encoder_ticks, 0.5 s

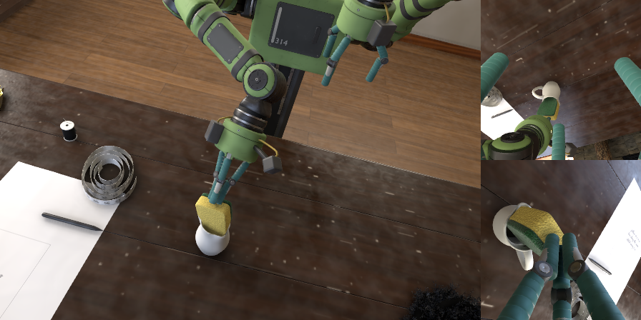R joints 111 14 -113 72 -102 68 -13, 683 -97 184, 60 -17 -78, 76 -21 62, 5. L joints 143 15 -118 72 141 -99 48, 454 77 364, 0 0 -100, 0 100 0, 102. Torso joints 620. Camera 1067 -61 730, -67 -1 -74, -19 97 16
3316,2203,757,2862,885,2825,1903,5,3680,2220,710,2870,3650,926,2595,102,620

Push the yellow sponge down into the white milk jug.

3207,2100,833,2515,1082,2920,1607,7,3677,2218,709,2865,3650,925,2593,102,620
